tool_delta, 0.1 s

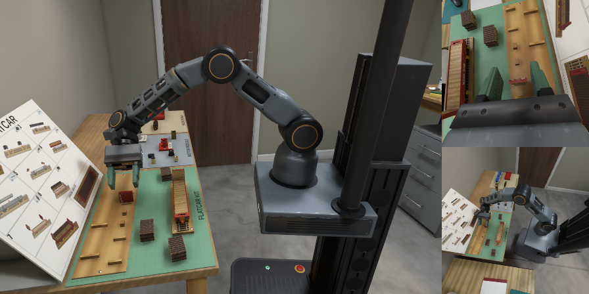R -257 406 643, 15 59 -79, -98 0 -18, 50. Base. Camera 477, 1 42 91, 100 -1 0

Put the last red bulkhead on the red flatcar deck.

R487500510
